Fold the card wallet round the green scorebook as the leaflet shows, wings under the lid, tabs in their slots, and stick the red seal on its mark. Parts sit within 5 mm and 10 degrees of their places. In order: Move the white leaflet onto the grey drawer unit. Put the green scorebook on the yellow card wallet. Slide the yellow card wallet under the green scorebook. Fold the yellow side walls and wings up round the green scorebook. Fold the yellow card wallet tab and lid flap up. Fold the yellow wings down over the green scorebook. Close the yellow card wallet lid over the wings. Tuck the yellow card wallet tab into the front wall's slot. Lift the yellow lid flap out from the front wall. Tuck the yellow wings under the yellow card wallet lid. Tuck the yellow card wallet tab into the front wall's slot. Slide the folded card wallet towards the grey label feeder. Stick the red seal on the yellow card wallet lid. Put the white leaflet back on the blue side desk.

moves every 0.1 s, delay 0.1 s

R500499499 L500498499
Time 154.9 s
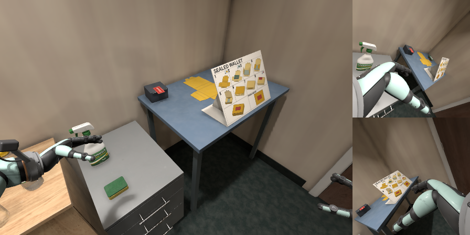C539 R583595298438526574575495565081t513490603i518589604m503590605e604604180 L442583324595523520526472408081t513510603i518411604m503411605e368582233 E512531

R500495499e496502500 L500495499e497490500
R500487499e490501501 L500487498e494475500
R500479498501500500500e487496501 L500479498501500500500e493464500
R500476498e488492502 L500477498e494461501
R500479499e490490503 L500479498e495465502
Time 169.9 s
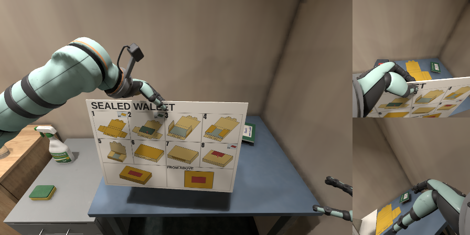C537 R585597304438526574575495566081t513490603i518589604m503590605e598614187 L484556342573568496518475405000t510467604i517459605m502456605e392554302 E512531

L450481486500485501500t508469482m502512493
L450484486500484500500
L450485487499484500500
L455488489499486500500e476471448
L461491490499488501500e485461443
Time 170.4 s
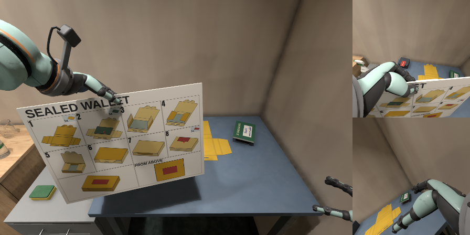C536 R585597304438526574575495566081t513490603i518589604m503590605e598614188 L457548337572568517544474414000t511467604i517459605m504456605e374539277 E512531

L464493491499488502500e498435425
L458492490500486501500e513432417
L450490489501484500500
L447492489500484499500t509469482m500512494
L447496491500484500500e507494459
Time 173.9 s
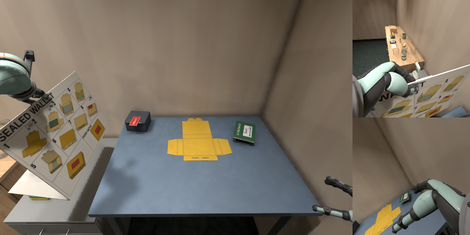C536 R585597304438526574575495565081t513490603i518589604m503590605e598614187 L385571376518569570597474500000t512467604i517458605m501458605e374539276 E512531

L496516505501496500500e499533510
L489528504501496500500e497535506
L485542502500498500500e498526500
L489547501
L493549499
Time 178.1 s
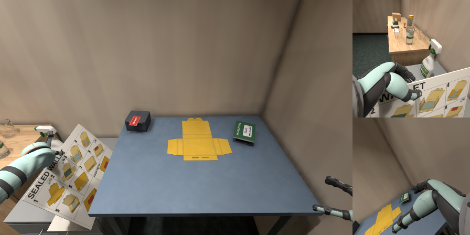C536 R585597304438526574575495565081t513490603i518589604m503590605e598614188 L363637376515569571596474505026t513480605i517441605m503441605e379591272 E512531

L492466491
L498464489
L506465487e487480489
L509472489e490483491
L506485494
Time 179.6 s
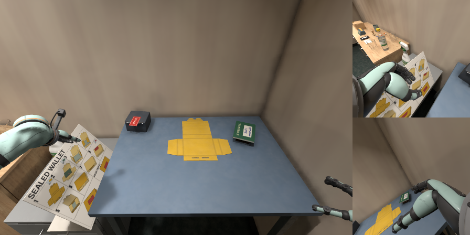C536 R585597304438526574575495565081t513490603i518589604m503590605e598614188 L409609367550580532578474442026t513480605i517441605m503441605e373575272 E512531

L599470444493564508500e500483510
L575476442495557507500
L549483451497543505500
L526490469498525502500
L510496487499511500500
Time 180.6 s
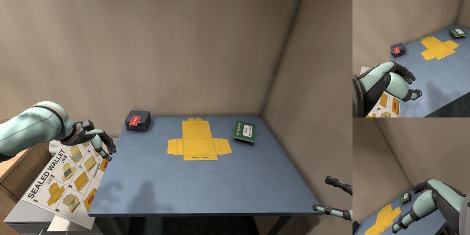C536 R585597304438526574575495565081t513490603i518589604m503590605e598614188 L445598339544587480506475403026t513480605i517441605m503441605e373568276 E512531

L504503499501507500500
L509507500502513499500
L514512501503519499500
L519516501504524498500e512521510
L524519501507529497500e515523512
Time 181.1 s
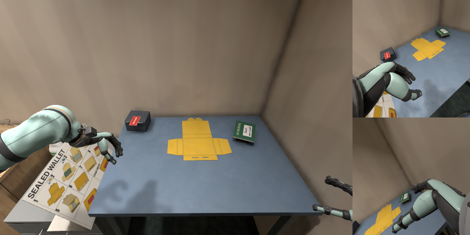C536 R585597304438526574575495565081t513490603i518589604m503590605e598614188 L451605340538588471477479405026t513480605i517441605m503441605e377576279 E512531

L530521500510533496500e519528513
L535522500513536495500e524532514
L540522500516537494500e527531514
L544522498519536492500e529529514
L547520497521535491500e531528513
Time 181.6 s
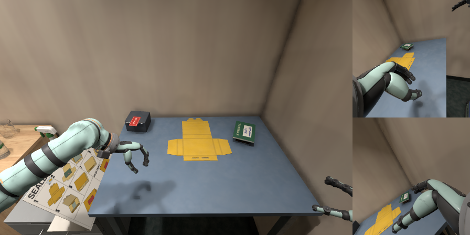C536 R585597304438526574576495565081t513490603i518589604m503590605e598614188 L471618340527592473421505439026t513480605i517441605m503441605e390593287 E512531

L546518496521532491500e532524512
L545515495521528491500e531520510
L542512494520524491500e529517508
L536508494517520492500e525513506
L527505494514515493500e519509504
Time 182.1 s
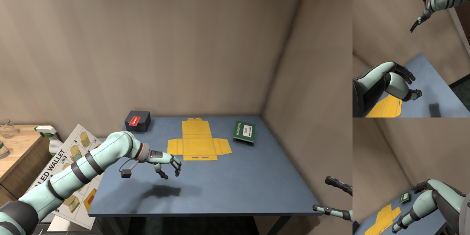C536 R585597304438526574575495565081t513490603i518589604m503590605e597614188 L495626338533594492406533492026t513480605i517441605m503441605e406603293 E512531

L519503495510510495500e513506502
L509501497505505498500
L502499499
hold
hold
hold
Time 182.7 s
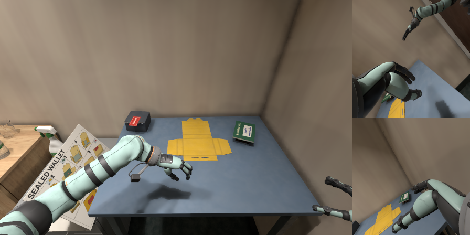C536 R585597304438526574575495565081t513490603i518589604m503590605e597614188 L500628337537593497407537505026t513480605i517441605m503441605e410604293 E512531

hold
B502500502
B511500511
B524500524
B537501537
B547502548
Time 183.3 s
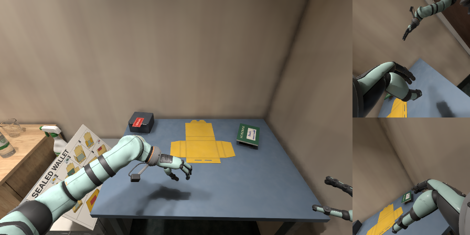C536 R585597305438525574576495565081t513490603i518589604m503590605e599615195 L501627339537593498407537505026t513480605i517441605m503441605e410605297 E512531

B555503556
B559503560
B559503560
B554503555
B547502548
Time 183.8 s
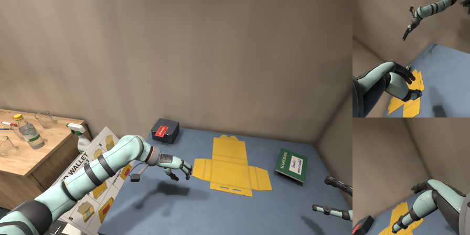C537 R584598304438526574575496565081t513490603i518589604m503590605e598614191 L500628337537593497407537504026t513480605i517441605m503441605e408604293 E512531

B538501538
B525501526
B511500512
hold
hold
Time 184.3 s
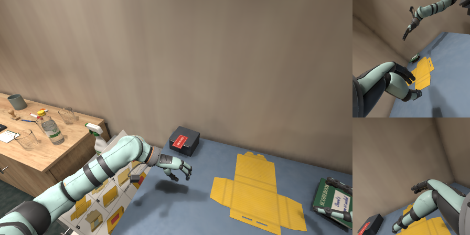C537 R584597303438526574575496566081t513490603i518589604m503590605e597614184 L500628336537593497407537504026t513480605i517441605m503441605e409604291 E512531

hold
hold
hold
hold
hold
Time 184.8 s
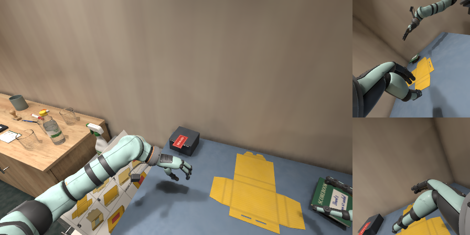C537 R585597304438526574575496565081t513490603i518589604m503590605e597614187 L500628337537593497407537504026t513480605i517441605m503441605e410604293 E512531

hold
hold
E499501
E484511
E456530
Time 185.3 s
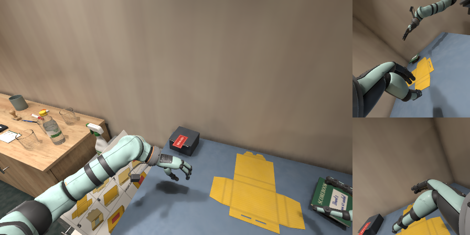C537 R584597305437526573575495566081t513490603i518589604m503590605e598614188 L500627338537593498407537504026t513480605i517441605m503441605e410604293 E512531

E425550
E407562
E408561
E431546
hold
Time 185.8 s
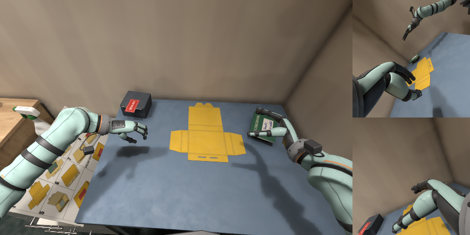C552 R547592335413526543543495590081t513490603i518589604m503590605e605609234 L457622332535593512413537467026t513480605i517441605m503441605e391599256 E488547

hold
hold
hold
hold
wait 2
R500499500500500499500
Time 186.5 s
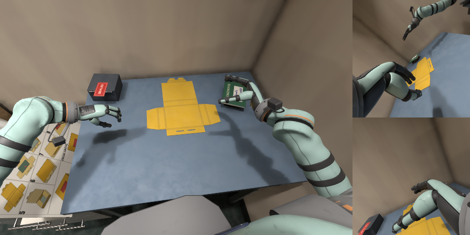C556 R538591340410526535535495594081t513490603i518589604m503590605e605608244 L448621329534593515416537460026t513480605i517441605m503441605e390598247 E483550

R501504503500499496500e500501504
R503512509501498491500e499501509
R505520517501497485500e499501515
R507528523501496478500e498501522
R510534527501493472500e497501527
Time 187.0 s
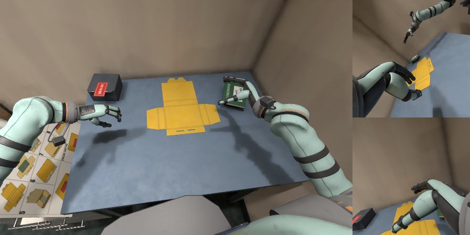C556 R540601348417546531528487595081t513490603i518589604m503590605e604608251 L448621329534593515416537460026t513480605i517441605m503441605e390598247 E483550

R513537530501489468500e496500532
R516538532502485466500e495498537
R518537532502481464500e495495539
R521533530502476464500e494492541
R523527528503472466500e493490541
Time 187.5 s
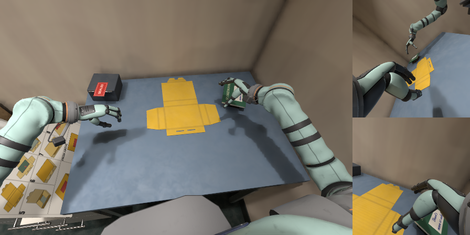C556 R550624365454588512483478596081t513490603i518589604m503590605e602606271 L448621329534593515416537459026t513480605i517441605m503441605e390598247 E483550

R524520527504469469500e492487541
R524512525505467472500e492484540
R522505522507467477500e492483536
R520500520508468481500e492482532
R518495517508470485500e492482529
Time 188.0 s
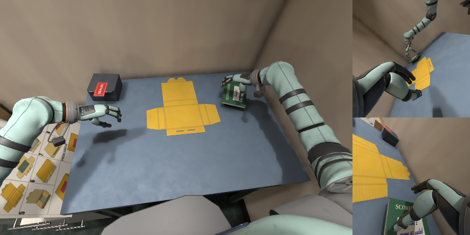C556 R564631378495600507424492564081t513490603i518589604m503590605e598598291 L448621329534593515416537459026t513480605i517441605m503441605e389598246 E483550

R515492514508473489500e493483525
R512492512507477492500
R509491509506482495500
R505492506505487497500
R502495503503493498500
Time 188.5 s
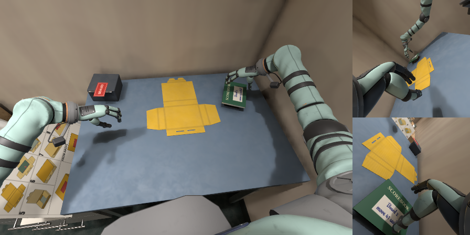C556 R570628385503598519404497528081t513490603i518589604m503590605e595591300 L448621329534593515416537459026t513480605i517441605m503441605e390598246 E483550

hold
hold
hold
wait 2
R499496498
hold
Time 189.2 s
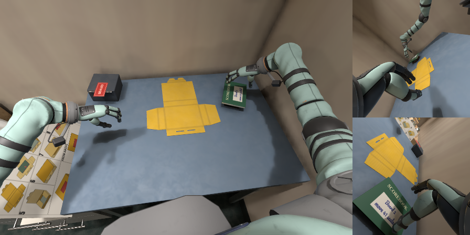C556 R571628385503598520403498526081t513490603i518589604m503590605e595590301 L448621329534593515416537459026t513480605i517441605m503441605e390598246 E483550

hold
R500498498
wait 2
Rt500498499i500503498m500501499
Rt500491496i500510495m500507497
Rt500485491i500514491m500513492
Rt499483488i500514490m500514491
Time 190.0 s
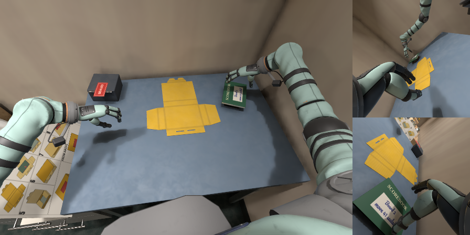C556 R571627385503598520403498526081t513484601i518595601m503594603e595590301 L448621329534593515416537460026t513480605i517441605m503441605e390598246 E483550

Rt498488490i500513490m500513490
Rm500510492
Rt499497497
Rt502498499
R499499499t502501501i500496503m500497502
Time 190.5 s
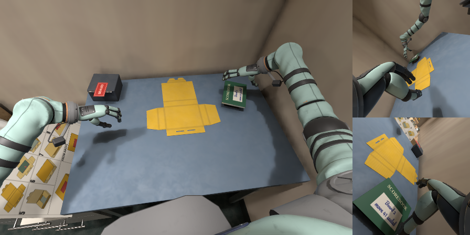C556 R571627385503598520403498526081t511469590i518610590m503611591e595590301 L448621329534593515416537460026t513480605i517441605m503441605e390598246 E483550

R500505499i500497502m500499501
R500512499t500507505i500494504m500497502
R500520498t500503502i500498501m500497502
R501526498t500504502i500496502m500497501
R500525499501500499500t500498498i500501500m500499501
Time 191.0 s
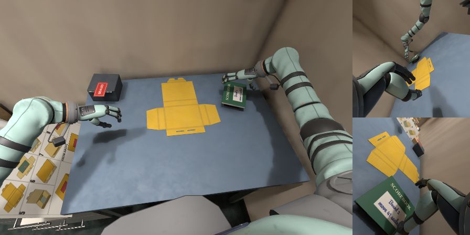C556 R571635385503598520403498526081t513473593i518605593m503607593e592593300 L448621329534593515416537459026t513480605i517441605m503441605e390598246 E483550

R500521499t500501500i500499500
R500515498t500507505i500495503m500497502
R499509498t500499500i500501500m500501500
R499504499t500502502i500498502m500499501
Rt500496498i500503498m500501500
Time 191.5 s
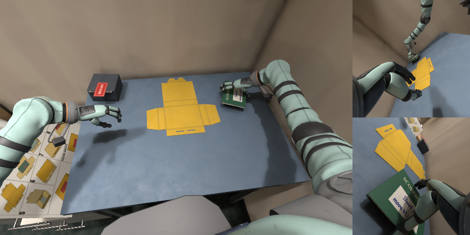C556 R571645385504598521403498526081t513476595i518603595m503606595e589595300 L448621329534593515416537460026t513480605i517441605m503441605e389598246 E483550

hold
hold
Rt500504503i500495504m500495504
Rt500510506i500489507m500489507
Rt500511507i500489508m500488508
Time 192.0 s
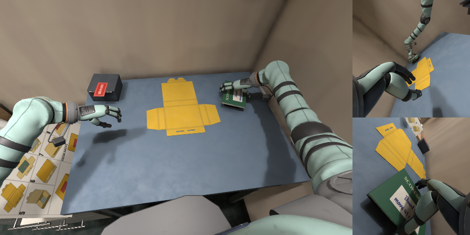C556 R571645385504598521403498526081t513475595i518602596m503604597e589595300 L448621329534593515416537459026t513480605i517441605m503441605e390598246 E483550

Rt500506504m500494504
Rt500501500i500499500m500502498
Rt500502500i500497500
Rt501505502i500491503m500496501
Rt500510504i500490504m500494503
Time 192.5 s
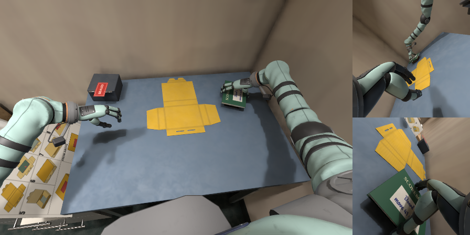C556 R571645385504598521403498526081t513480598i518598599m503599600e589595301 L448621329534593515416537459026t513480605i517441605m503441605e390598246 E483550

R500498498t500510504m500494503
Rt500512505i500491504
Rt500513505i500491504
R499494499500501500500t501514505i500490504m500495501
R497483498500503500500t501514505i499489504
